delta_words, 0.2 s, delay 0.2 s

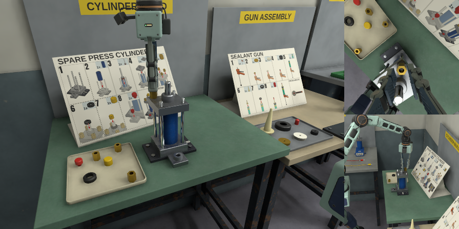R -55 183 590, 0 100 0, 0 0 100, 25. Base. Camera 400, 0 44 90, 100 1 0

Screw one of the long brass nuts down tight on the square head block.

R left 1 ccw 51 B500500500
